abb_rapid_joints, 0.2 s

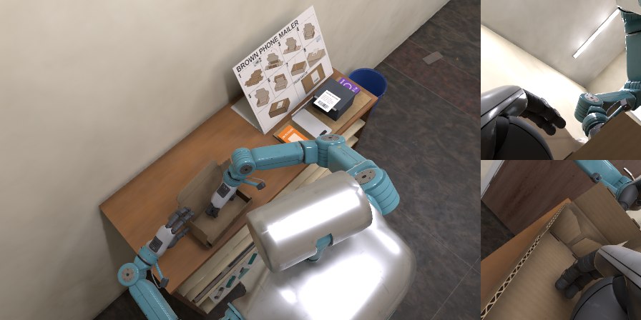R joints 49 29 -61 102 66 -63 -34, 418 -27 17, 10 1 -100, 1 100 2, 65, tips 14 6 124, 22 86 125, 4 86 125. L joints 17 19 -5 88 120 -80 -85, 421 108 124, 8 -90 -43, -4 43 -90, 70, tips 16 -6 125, 21 -90 126, 4 -92 125. Torso joints 333. Base. Camera -9 198 1223, 38 -29 -88, -69 -72 -6
T_ROB_R: MoveAbsJ [48.5,28.7,-61.3,102.2,65.8,-63.4,-33.9], vmax, fine, tool0;
T_ROB_R: g_MoveTo 65.0;
T_ROB_R: Set_thumb [14.0,6.1,123.9];
T_ROB_R: Set_index [21.8,86.2,125.2];
T_ROB_R: Set_middle [4.2,86.0,125.0];
T_ROB_L: MoveAbsJ [16.7,19.5,-5.0,88.0,120.5,-79.8,-84.5], vmax, fine, tool0;
T_ROB_L: g_MoveTo 70.4;
T_ROB_L: Set_thumb [15.7,-5.6,125.2];
T_ROB_L: Set_index [21.4,-89.6,125.9];
T_ROB_L: Set_middle [4.0,-92.5,125.5];
Set_torso [332.5];
Set_base [0.0,0.0,0.0];

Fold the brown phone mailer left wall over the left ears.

T_ROB_R: MoveAbsJ [47.1,29.0,-61.4,100.5,66.3,-61.5,-36.2], vmax, fine, tool0;
T_ROB_R: g_MoveTo 62.5;
T_ROB_R: Set_thumb [15.6,8.8,124.3];
T_ROB_R: Set_index [21.2,85.5,125.6];
T_ROB_R: Set_middle [4.0,85.4,125.7];
T_ROB_L: MoveAbsJ [17.3,17.7,-5.9,86.4,120.0,-79.5,-85.7], vmax, fine, tool0;
T_ROB_L: g_MoveTo 59.3;
T_ROB_L: Set_thumb [15.7,-13.6,125.2];
T_ROB_L: Set_index [21.4,-84.6,125.9];
T_ROB_L: Set_middle [4.0,-88.5,125.5];
Set_base [0.0,-0.1,0.0];
